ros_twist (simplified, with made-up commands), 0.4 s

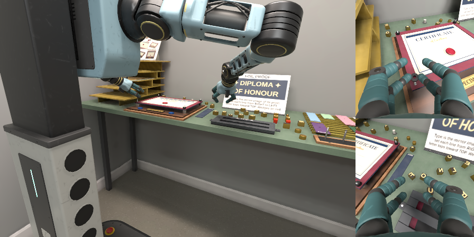R 556 -288 914, 69 32 -64, 42 -91 0, 35, tips 18 -26 131, 19 25 131, -19 25 131, -19 -25 131. L 526 219 897, 79 -28 -54, -34 -94 -1, 27, tips 18 22 131, 19 -22 131, -19 -14 131, -19 14 131. Base. Camera -349 -519 1074, 85 45 -29, 47 -88 2

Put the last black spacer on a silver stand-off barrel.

right_twist: {linear: {x: 0.000, y: 0.000, z: 0.000}, angular: {x: 0.00, y: 0.00, z: 0.00}}
right_gripper: {position: 0.035}
right_thumb: {thumb_x: 0.000, thumb_y: 0.000, thumb_z: 0.000}
right_index: {index_x: 0.000, index_y: 0.000, index_z: 0.000}
right_middle: {middle_x: 0.000, middle_y: 0.000, middle_z: 0.000}
right_ring: {ring_x: 0.000, ring_y: 0.000, ring_z: 0.000}
left_twist: {linear: {x: -0.014, y: 0.003, z: -0.016}, angular: {x: 0.00, y: 0.00, z: 0.00}}
left_gripper: {position: 0.027}
left_thumb: {thumb_x: 0.000, thumb_y: 0.000, thumb_z: 0.000}
left_index: {index_x: 0.000, index_y: 0.000, index_z: 0.000}
left_middle: {middle_x: 0.000, middle_y: 0.000, middle_z: 0.000}
left_ring: {ring_x: 0.000, ring_y: 0.000, ring_z: 0.000}
cmd_vel: {linear: {x: 0.000, y: 0.000}, angular: {z: 0.000}}
